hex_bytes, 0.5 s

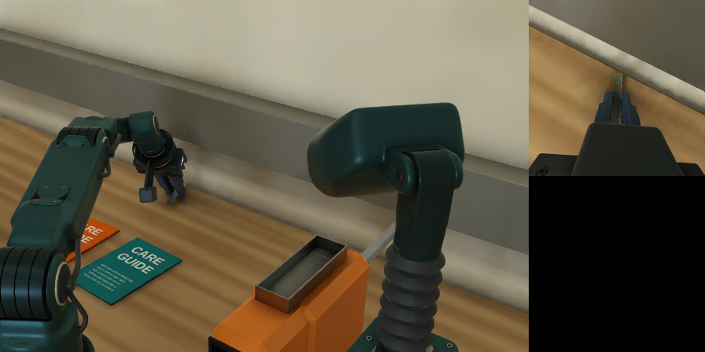R -156 607 1107, 12 80 58, 98 0 -20, 12. Camera 623, 1 46 89, 100 -2 0

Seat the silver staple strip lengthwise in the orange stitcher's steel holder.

7E88D66817F1740828FFF
